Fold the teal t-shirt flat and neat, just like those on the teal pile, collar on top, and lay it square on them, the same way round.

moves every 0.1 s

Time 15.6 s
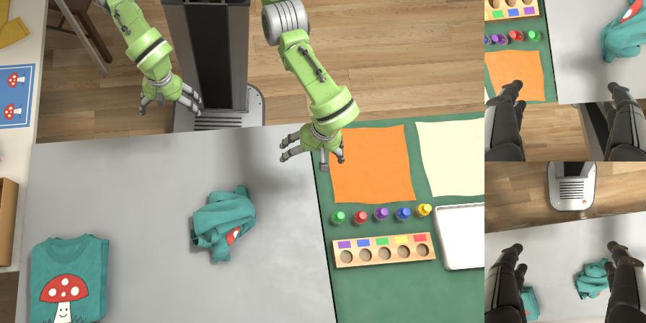C571 R452732367500600500600500498126t518426647i518574647m482574647r482426647e419696431 L545732334500600500400500503126t518574647i518426647m482426647r482574647e526694404

R500500501 L500499501
R495500497
R488500490
R479500480e506502490
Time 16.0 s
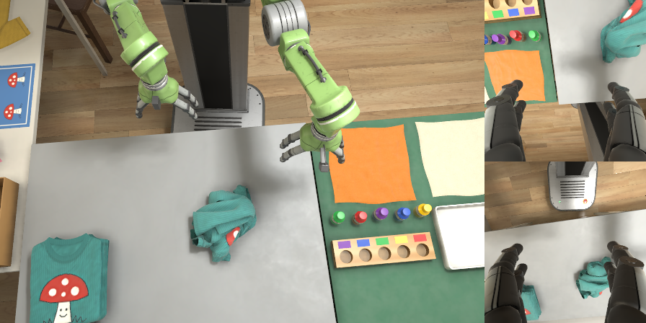C571 R449733363500600500600500498126t518426647i518574647m482574647r482426647e419696430 L545732334500600500400500503126t518574647i518426647m482426647r482574647e526694404

R471500471e508506483 Le500499500
R466500466 L499500501
R464501465
R464501465
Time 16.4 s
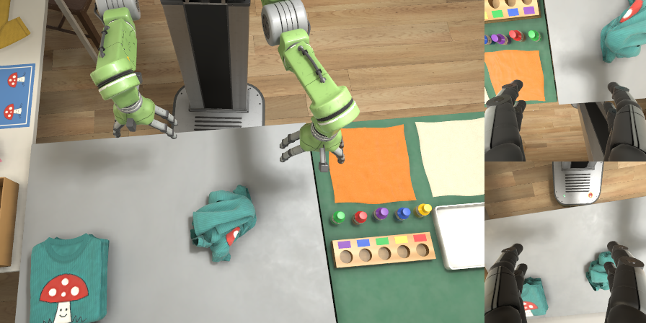C571 R437733351500600501600500498126t518426647i518574647m482574647r482426647e422697421 L545732334500600500400500503126t518574647i518426647m482426647r482574647e526694404

R464500466
R465500466
R465500466
R465500465
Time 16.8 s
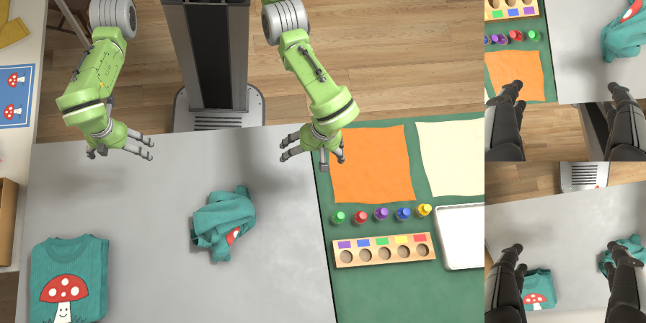C571 R420733334500600501600500498126t518426647i518574647m482574647r482426647e422696408 L545732334500600500400500503126t518574647i518426647m482426647r482574647e526694404

R465501465
R465501465e490494467
R465500465
R465500466
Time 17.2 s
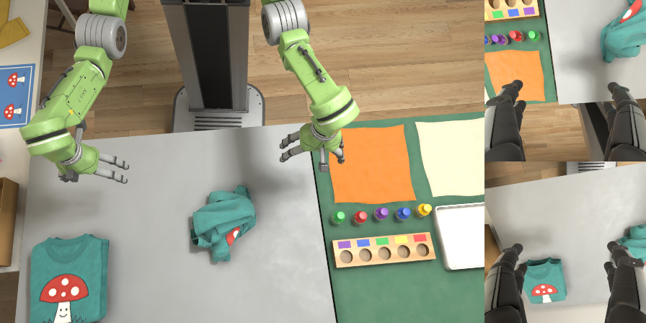C571 R407734321500600501600500498126t518426647i518574647m482574647r482426647e417693393 L545732333500600500400500503126t518574647i518426647m482426647r482574647e526694404

R465500466
R466500465
R466500465
R466500465
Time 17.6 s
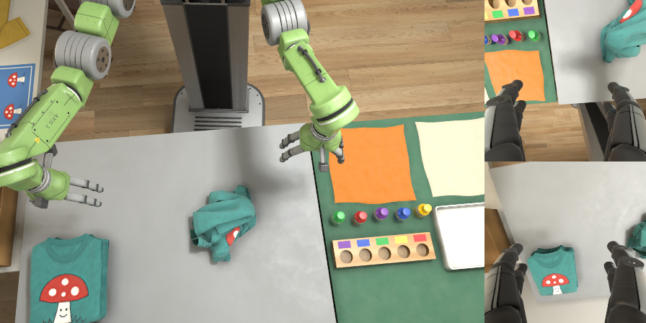C571 R390735304500600501600500498126t518426647i518574647m482574647r482426647e410690378 L545732334500600500400500503126t518574647i518426647m482426647r482574647e526694404

R466500465
R470500470
R477500477
R487499486
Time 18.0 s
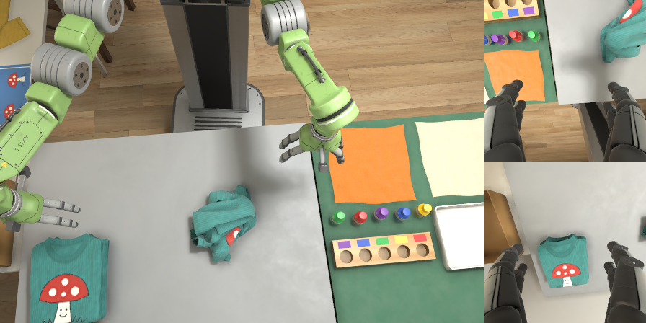C571 R378735292500600501600500498126t518426647i518574647m482574647r482426647e402684365 L545732333500600500400500503126t518574647i518426647m482426647r482574647e526694404

R496499495
hold
hold
hold
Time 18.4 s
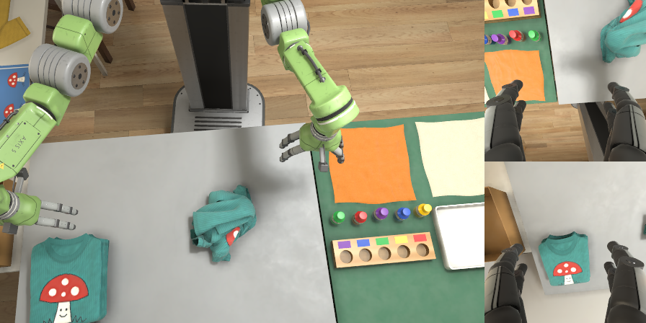C571 R377735292500600500600500498126t518426647i518574647m482574647r482426647e401683364 L545732334500600500400500503126t518574647i518426647m482426647r482574647e525694405

hold
hold
hold
hold
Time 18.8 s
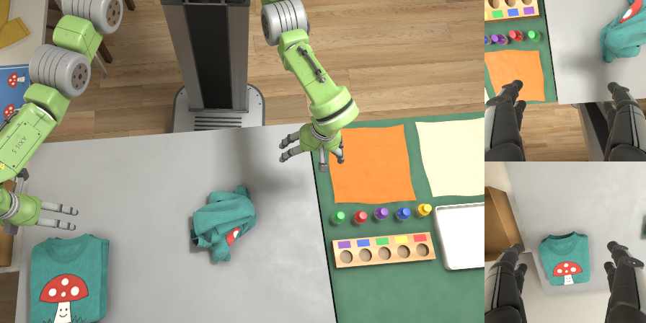C571 R377735291500600500600500498126t518426647i518574647m482574647r482426647e402683364 L545732334500600500400500503126t518574647i518426647m482426647r482574647e526694404

R510499505t500503500i500497500m500497500r500503500 L501499499499503501500t500497500i500504500m500504500r500496500
R519499509t500509500i500491500m500491500r500509500 L501499496499506501500t500491500i500509500m500509500r500491500
R529499514t500512500i500488500m500488500r500512500 L502500492499510502500t500488500i500512500m500512500r500488500
R536500516t500510500i500489500m500489500r500511500 L502500490499513502500t500490500i500511500m500511500r500489500
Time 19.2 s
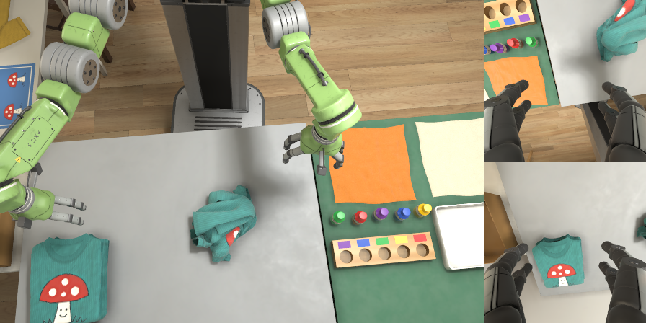C571 R386735295500600500600500498110t518437647i518563647m482563647r482437647e405686368 L545732331498600499401498514110t518563647i518437647m482437647r482563647e526694403

R541502518t500507500i500489500m500489500r500511500 L502500489499514502500t500493500i500511500m500511500r500489500
R541502517t500505500i500489500m500489500r500511500 L502500489499515502500t500494500i500511500m500511500r500489500
R541503517t500505500i500489500m500489500r500511500 L501500488498515503500t500495500i500511500m500511500r500489500
R541503517t500506500i500489500m500489500r500511500 L500500487498514503500t500494500i500511500m500511500r500489500
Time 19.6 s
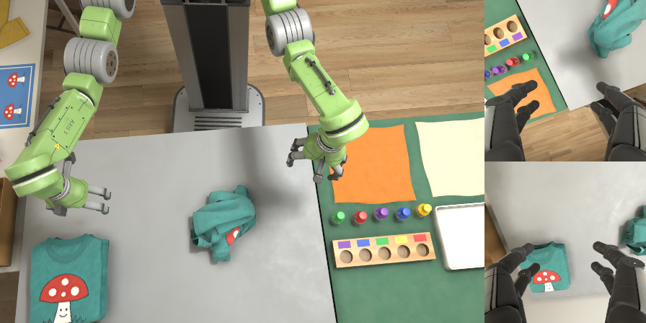C571 R402736301499600499600501498091t518444647i518551647m482551647r482449647e414692376 L546732326495600498405495532091t518556647i518449647m482449647r482551647e528694397

R541504517t500508500i500496500m500496500r500504500 L500501487498514503500t500493500i500511500m500511500r500489500
R541504516t500508500i500496500m500496500r500504500 L500500488498514502500t500492500i500511500m500511500r500489500e504496487
R541505515t500509500i500497500m500497500r500503500 L501501488498514502500t500491500i500512500m500512500r500488500e504494487
R541506515t500501500i500493500m500493500r500507500 L500501487498515502500t500491500i500512500m500512500r500488500e504493486
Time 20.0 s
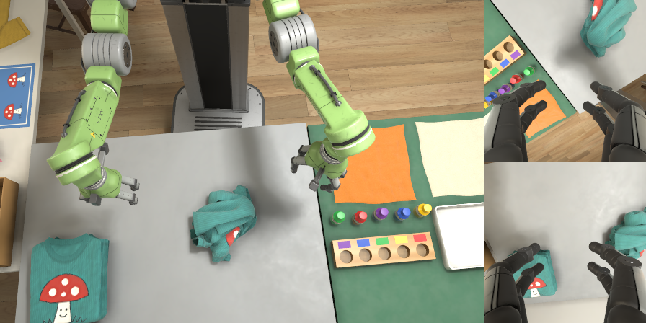C571 R422738308499600500600501497073t518455647i518544647m482544647r482456647e421695383 L546733319490599498416493554065t518545647i518464647m482464647r482536647e530693392

R541507516t500511499i500476496m500476496r500524496 L500501487498515502500t500491500i500512500m500512500r500488500e505494486
R541506515t500501500i500500499m500500499r500500499 L500500487498514503500t500491500i500506500m500506500r500494500e505494485
R541506515t500501500i500506500m500506500r500494500 L500501487498514503500t500488500i500504500m500504500r500496500e505496484
R542506514 L499501487498514502500t500492500
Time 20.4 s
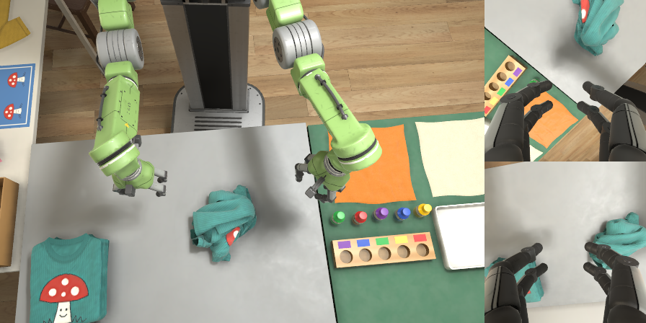C571 R439741314499600500600501497066t518457647i518540646m482540646r482460646e427699388 L546734313486599499430491571044t518532647i518472647m482472647r482528647e532691386

R542507514 L499501486498514502500t500492498i500514496m500514496r500486496
R541507513500500499500 L499501486498514502500t500497500i500501500m500501500r500499500
R542508514e513504505 L499502486498514503500t500493498i500507498m500507498r500493498
R544508514 L499502486498514504500t500499500i500494501m500494501r500506501
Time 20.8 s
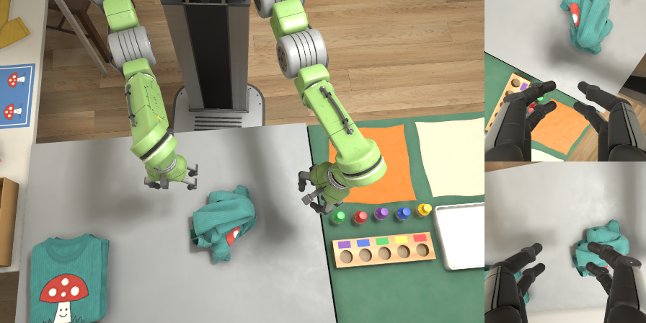C571 R458745320500600500600500497069t518457647i518543646m482542646r482457646e433702390 L546735307482598500447490584030t518525646i518479645m482479645r482521645e534690380

R547510515 L498502486497513505500
R550511515 L496503485496513505500t500502501
R551513515 L495504485496513505500
R550514514 L494505484496513505500
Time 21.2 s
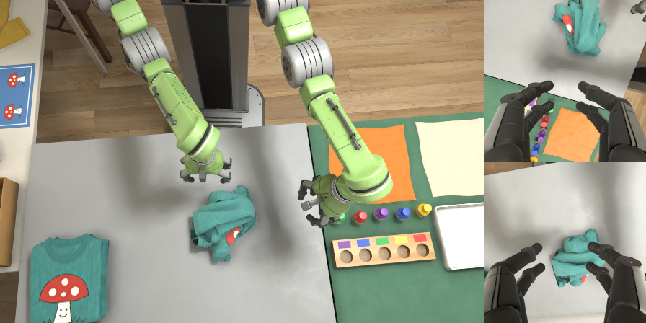C571 R480750325499600500600501497069t518457647i518543646m482543646r482457646e441704391 L544737300474597500465490593037t518527646i518474646m482474646r482526646e536689373

R546516512 L493505485496513505500
R540518510 L492505485496513506500
R531521507 L491505486495513506500
R522524504 L490505487495513506500
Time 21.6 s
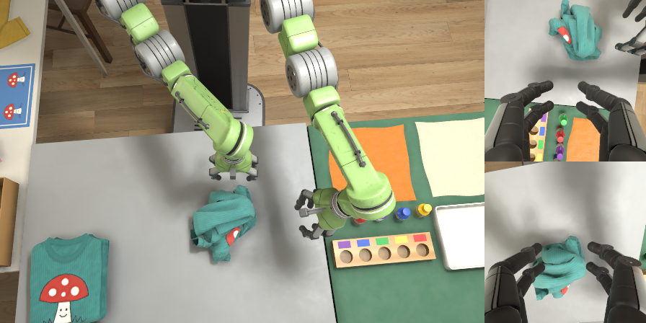C571 R496759329499600500600501497069t518457647i518543646m482543646r482457646e449706390 L541740293466594501485494599037t518527646i518474646m482474646r482526646e538689367

R515531502 L488506488495512506500
R510537500 L487505488495511506500
R505535499 L489504491496509505500
R502527499 L491502494497507503500
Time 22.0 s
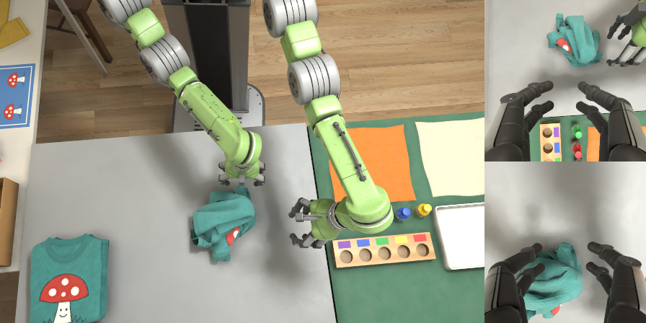C571 R500773328500600500600500497069t518457647i518543646m482543646r482457646e452709389 L536742288459591501500499600037t518527646i518474646m482474646r482526646e539688362

R499514500 L494501498498504502500
R498504501 L497499501
hold
hold
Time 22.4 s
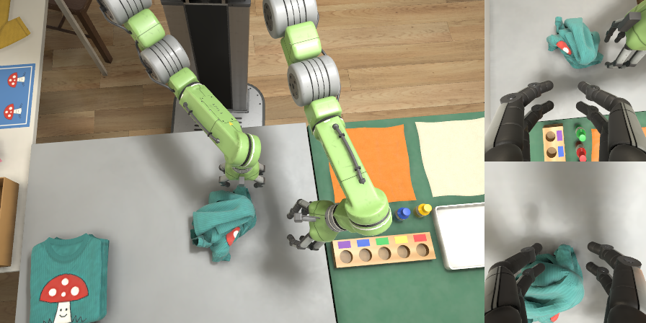C571 R500776328500600500600500497069t518457647i518543646m482543646r482457646e451710389 L535742287457590501503500600037t518527646i518474646m482474646r482526646e539688361

hold
hold
R498499500
R497498500 L498498502
hold
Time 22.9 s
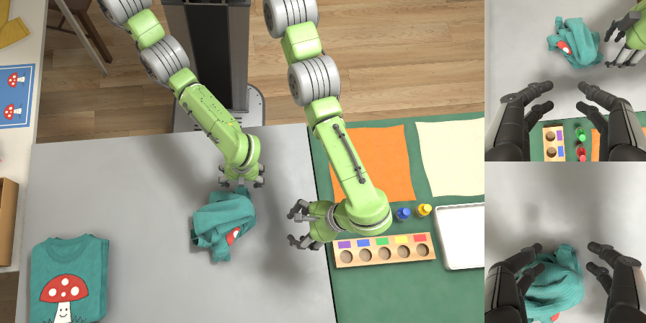C571 R500776328500600500600500498069t518457647i518543646m482543646r482457646e451710389 L535742287457590501503500600037t518527646i518474646m482474646r482526646e539688361

hold
hold
hold
R499501501
R499503501
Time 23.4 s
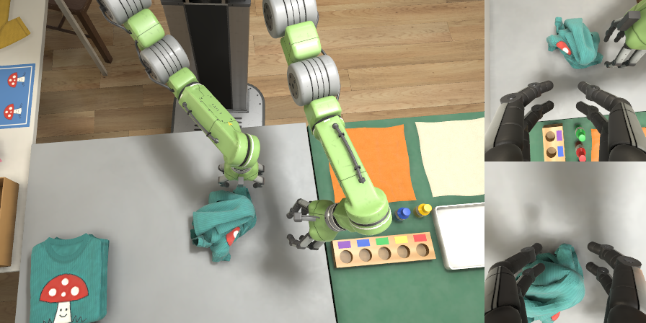C571 R500776328500600500600500497069t518457647i518543646m482543646r482457646e451710389 L535742287457590501503500600037t518527646i518474646m482474646r482526646e539688361

R499504501
R499504501 L499499502
R499505501
R499505502
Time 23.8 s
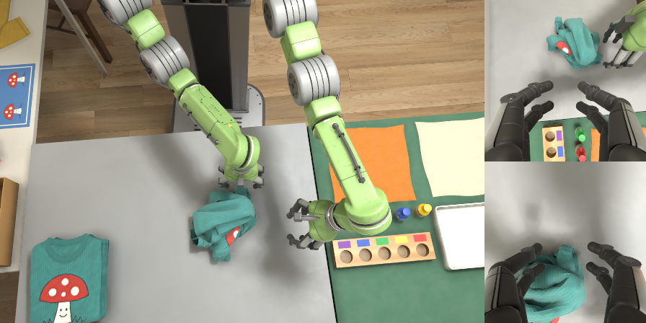C571 R500778328500600500600500497069t518457647i518543646m482543646r482457646e451710389 L535742288457590501503500600037t518527646i518474646m482474646r482526646e539688361

R499505501
R499505501
R498505501
R498505502
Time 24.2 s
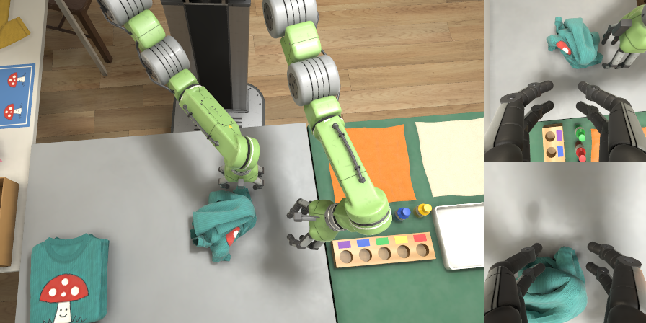C571 R500780328500600500600500497069t518457647i518543646m482543646r482457646e451711389 L535742288457590501503500600037t518527646i518474646m482474646r482526646e539688361

R499505501
R499505501
R499505501
R499505501
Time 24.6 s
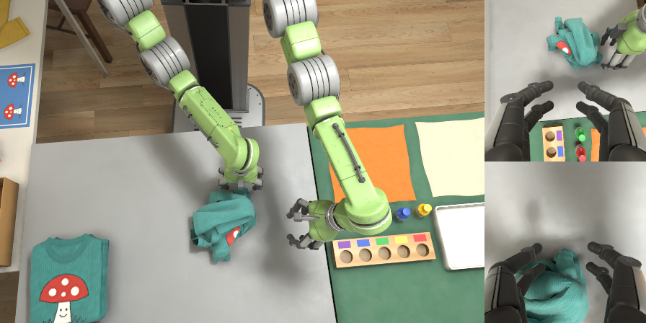C571 R500783328500600500600500497069t518457647i518543646m482543646r482457646e451711389 L535742288457590501503500600037t518527646i518474646m482474646r482526646e539688361

R499505501
R499505501
R499505501
R499505501
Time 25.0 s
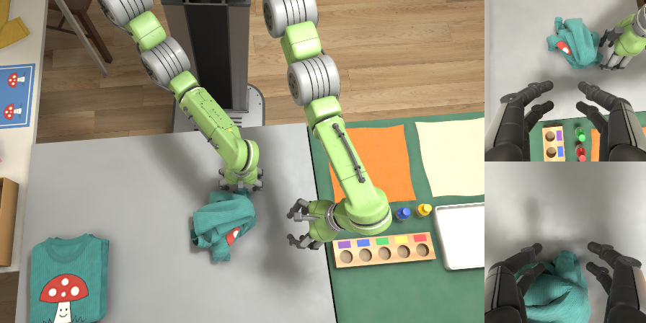C571 R500785328500600500600500497069t518457647i518543646m482543646r482457646e452711388 L535742288457590501503500600037t518527646i518474646m482474646r482526646e539688361

R498505501
R498505501
R499505502
R499504501
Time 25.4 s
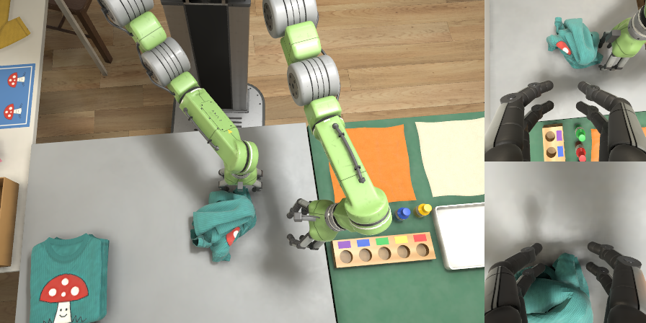C571 R499788328500600500600500497069t518457647i518543646m482543646r482457646e452712388 L535742288457590501503500600037t518527646i518474646m482474646r482526646e539688361

R499504501
R499505501
R499505501
R499505501
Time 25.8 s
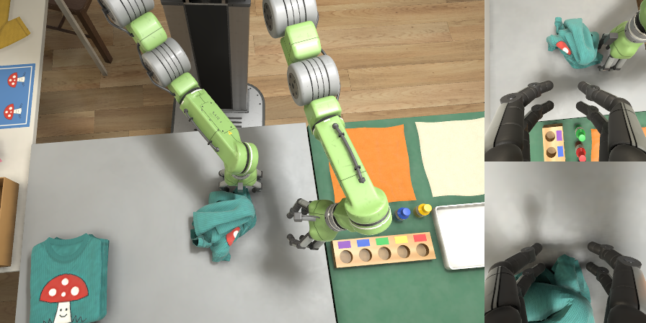C571 R499790328500600500600500498069t518457647i518543646m482543646r482457646e452712388 L535742288457590501503500600037t518527646i518474646m482474646r482526646e539688361

R499505501
R498505501
R498499502
hold
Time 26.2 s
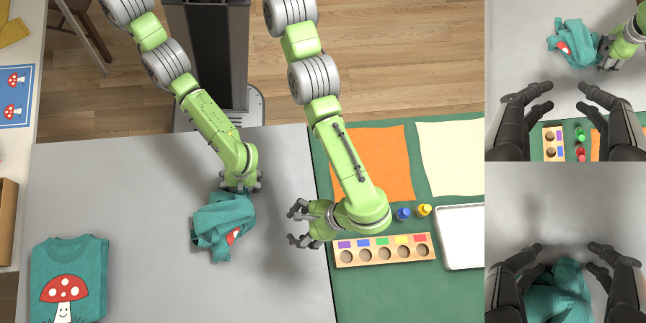C571 R500791328500600500600500497069t518457647i518543646m482543646r482457646e452712388 L535742288457590501503500600037t518527646i518474646m482474646r482526646e539688361

hold
hold
R499499501
hold
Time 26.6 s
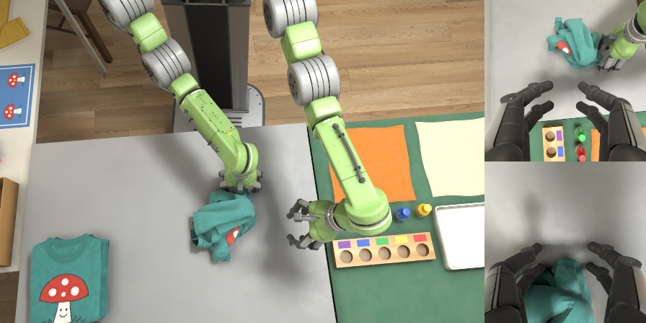C571 R499791328500600500600500497069t518457647i518543646m482543646r482457646e452712388 L535742288457590501503500600037t518527646i518474646m482474646r482526646e539688361

Rt500504499i500496500m500496500r500504500
Ri500495500m500495500r500505500
Rt500505500i500495500m500495500r500505500
Rt500505500i500495500m500495500r500505500
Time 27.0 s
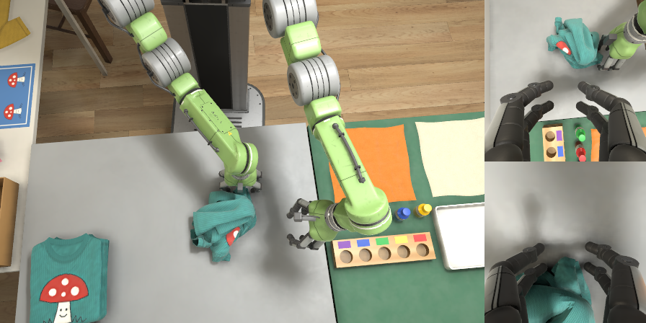C571 R499791328500600500600500497060t518462646i518538646m482538646r482461646e452712388 L535742288457590501503500600037t518527646i518474646m482474646r482526646e539688361

Rt500505500i500495500m500495500r500505500
Rt500505500i500495500m500495500r500505500
Rt500505500i500495500m500495500r500505500
R499499501t500504500i500495500m500495500r500505500
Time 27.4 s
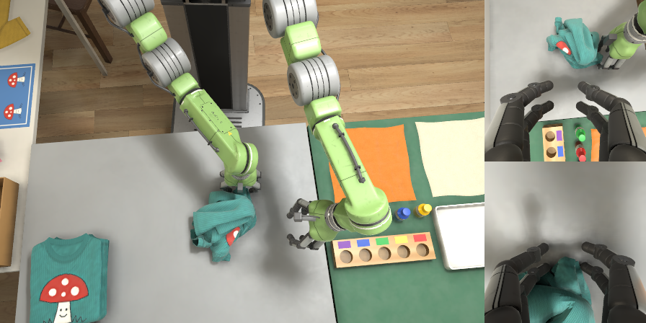C571 R499791328500600500600500497049t518467646i518533647m482533647r482466646e452712388 L535742288457590501503500600037t518527646i518474646m482474646r482526646e539688361

Rt500504500i500495500m500495500r500505500
Rt500504500i500495500m500495500r500505500
Rt500504500i500495500m500495500r500505500
Rt500504500i500495500m500495500r500505500
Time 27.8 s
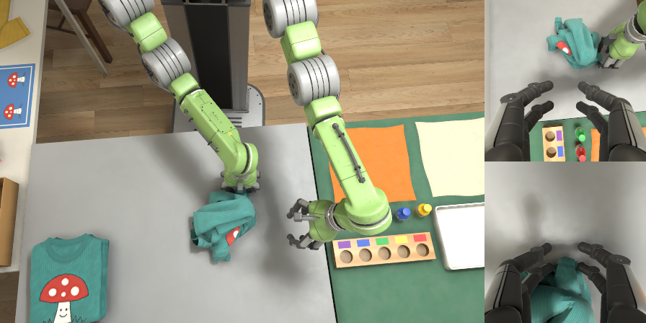C571 R499791328500600500600500497037t518473646i518527647m482527647r482473646e452712388 L535742288457590501503500600037t518527646i518474646m482474646r482526646e539688361

Rt500504500i500495500m500495500r500505500
Rt500504500i500495500m500495500r500505500
Rt500504500i500495500m500495500r500505500
Rt500504500i500495500m500495500r500505500
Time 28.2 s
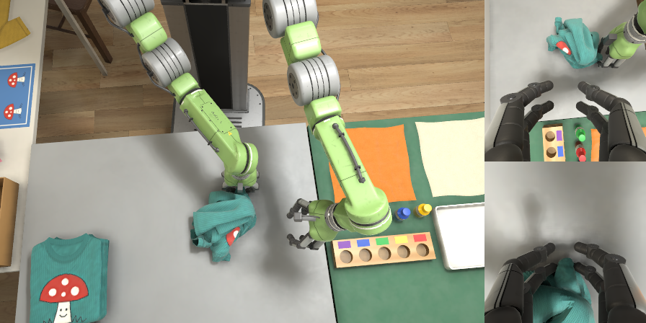C571 R499791328500600500600500497028t518478646i518522647m482522647r482478646e452712388 L535742288457590501503500600037t518527646i518474646m482474646r482526646e539688361

Rt500504500i500495500m500495500r500505500
Rt500504500i500495500m500495500r500505500
Rt500504500i500495500m500495500r500505500
Rt500504500i500495500m500495500r500505500
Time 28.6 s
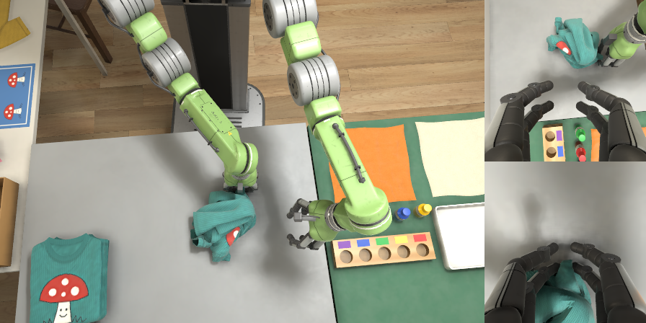C571 R499791328500600500600500497015t518483646i518515647m482515647r482484647e452712388 L535742288457590501503500600037t518527646i518474646m482474646r482526646e539688361

Rt500504500i500495500m500495500r500505500
Rt500504500i500495500m500495500r500505500
Rt500504500i500495500m500495500r500505500
Rt500504500i500495500m500495500r500505500
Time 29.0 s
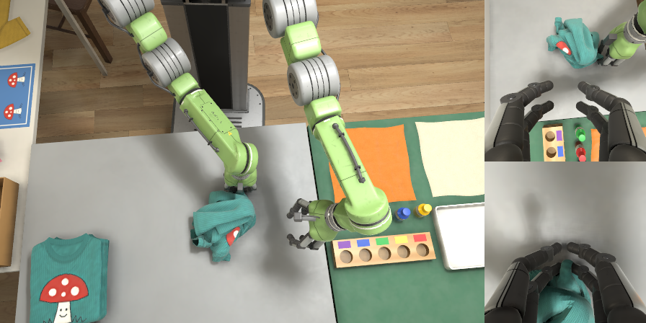C571 R499791328500600500600500497005t518488646i518509647m482510647r482489647e452712388 L535742288457590501503500600037t518527646i518474646m482474646r482526646e539688361

Rt500504501i500495500m500494500r500505500
Rt500504501i500495500m500494500r500506500
Rt500505500i500495500m500493499r500507499
Rt500506500i500494500m500491499r500508499
